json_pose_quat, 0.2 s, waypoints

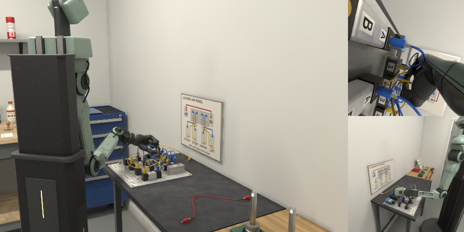R 585 -221 80, -16 -89 -43, 98 -21 5, 0, tips 22 41 129, 24 67 131, 8 54 75, -13 52 67. Base. Camera -1187 -767 651, 95 24 -19, 25 -97 0
{"arm": {"position": [0.585, -0.221, 0.080], "rotation": [0.352, 0.665, 0.523, -0.400], "gripper": 0.000, "thumb": [0.022, 0.041, 0.129], "index": [0.024, 0.067, 0.131], "middle": [0.008, 0.054, 0.075], "ring": [-0.013, 0.052, 0.067]}, "base": [0.000, 0.000, 0.000]}

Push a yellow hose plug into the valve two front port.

{"arm": {"position": [0.585, -0.222, 0.075], "rotation": [0.357, 0.665, 0.520, -0.400], "thumb": [0.023, 0.049, 0.126], "index": [0.025, 0.059, 0.127], "ring": [-0.013, 0.052, 0.068]}}
